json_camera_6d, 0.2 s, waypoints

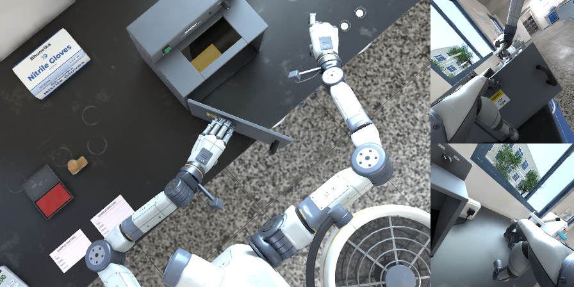R 281 -322 1300, -4 -33 94, -9 -94 -34, 37, tips 15 11 112, 15 82 114, 6 44 74, -10 40 66, -21 39 60. L 19 -4 1284, 26 -30 92, -48 79 39, 96, tips 15 12 123, 21 -106 124, 4 -106 125, -13 -107 121, -28 -104 102. Camera 2298, -1 -10 -99
{"right": {"position": [0.281, -0.322, 1.300], "rotation": [-0.995, 0.096, -0.008, -0.088, -0.938, -0.336], "gripper": 0.037, "thumb": [0.015, 0.011, 0.112], "index": [0.015, 0.082, 0.114], "middle": [0.006, 0.044, 0.074], "ring": [-0.010, 0.040, 0.066], "little": [-0.021, 0.039, 0.060]}, "left": {"position": [0.019, -0.004, 1.284], "rotation": [0.838, 0.542, -0.062, -0.479, 0.785, 0.392], "gripper": 0.096, "thumb": [0.015, 0.012, 0.123], "index": [0.021, -0.106, 0.124], "middle": [0.004, -0.106, 0.125], "ring": [-0.013, -0.107, 0.121], "little": [-0.028, -0.104, 0.102]}}

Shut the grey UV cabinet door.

{"right": {"position": [0.280, -0.322, 1.300], "rotation": [-0.995, 0.097, -0.008, -0.089, -0.937, -0.337], "gripper": 0.037, "thumb": [0.015, 0.011, 0.112], "index": [0.015, 0.082, 0.114], "middle": [0.006, 0.044, 0.074], "ring": [-0.010, 0.040, 0.066], "little": [-0.021, 0.039, 0.060]}, "left": {"position": [0.028, -0.029, 1.287], "rotation": [0.839, 0.541, -0.060, -0.478, 0.784, 0.396], "gripper": 0.096, "thumb": [0.015, 0.012, 0.123], "index": [0.021, -0.106, 0.124], "middle": [0.004, -0.106, 0.125], "ring": [-0.013, -0.107, 0.121], "little": [-0.028, -0.104, 0.102]}}
